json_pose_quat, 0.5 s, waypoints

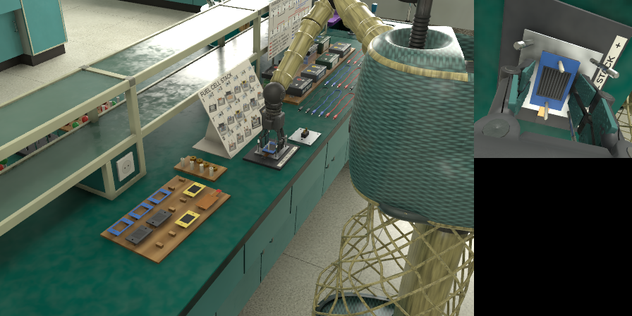R 492 -353 877, 0 0 -100, -96 29 0, 60. Base. Camera 233 1411 1934, 19 -82 -53, -97 -22 0
{"arm": {"position": [0.492, -0.353, 0.877], "rotation": [0.002, 0.595, -0.804, 0.002], "gripper": 0.060}, "base": [0.000, 0.000, 0.000]}

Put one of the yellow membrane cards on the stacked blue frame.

{"arm": {"position": [0.492, -0.352, 0.903], "rotation": [0.001, 0.596, -0.803, 0.001]}}
